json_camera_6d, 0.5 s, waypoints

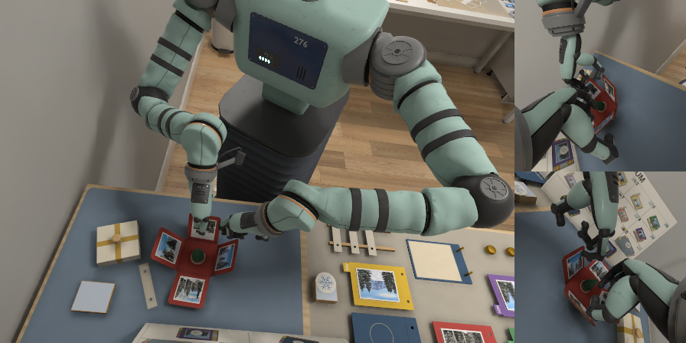R -120 112 701, -13 57 81, -5 81 -58, 9, tips 14 23 91, 15 51 92, 5 37 56. L -29 142 683, -3 60 80, 99 11 -4, 33, tips 13 -8 92, 13 -71 92, 5 -37 62. Base. Camera 1528, 13 -59 -80
{"right": {"position": [-0.120, 0.112, 0.701], "rotation": [0.990, 0.120, 0.078, -0.053, 0.813, -0.580], "gripper": 0.009, "thumb": [0.014, 0.023, 0.091], "index": [0.015, 0.051, 0.092], "middle": [0.005, 0.037, 0.056]}, "left": {"position": [-0.029, 0.142, 0.683], "rotation": [0.112, -0.795, 0.597, 0.993, 0.108, -0.043], "gripper": 0.033, "thumb": [0.013, -0.008, 0.092], "index": [0.013, -0.071, 0.092], "middle": [0.005, -0.037, 0.062]}, "base": [0.000, 0.000, 0.000]}

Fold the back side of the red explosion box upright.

{"right": {"position": [-0.148, 0.190, 0.644], "rotation": [0.921, -0.228, 0.316, 0.350, 0.843, -0.409], "gripper": 0.033, "thumb": [0.013, 0.008, 0.092], "index": [0.012, 0.070, 0.093], "middle": [0.005, 0.036, 0.062]}, "left": {"position": [-0.029, 0.143, 0.683], "rotation": [0.112, -0.795, 0.597, 0.993, 0.108, -0.043], "gripper": 0.033, "thumb": [0.012, -0.008, 0.092], "index": [0.013, -0.071, 0.092], "middle": [0.006, -0.037, 0.062]}, "base": [0.000, 0.000, 0.000]}
